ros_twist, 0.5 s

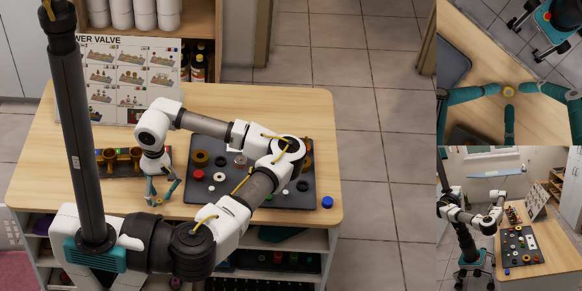R 388 -11 29, 0 0 -100, -34 94 0, 31, tips 0 -22 199, 19 11 199, -19 11 200. Base. Camera -690 -415 1495, 66 14 -74, 21 -98 1

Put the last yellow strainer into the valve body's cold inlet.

twist: {linear: {x: 0.002, y: 0.000, z: -0.021}, angular: {x: 0.00, y: 0.00, z: 0.00}}
gripper: {position: 0.031}
thumb: {thumb_x: 0.000, thumb_y: 0.000, thumb_z: 0.000}
index: {index_x: 0.000, index_y: 0.000, index_z: 0.000}
middle: {middle_x: 0.000, middle_y: 0.000, middle_z: 0.000}
cmd_vel: {linear: {x: 0.000, y: 0.000}, angular: {z: 0.000}}
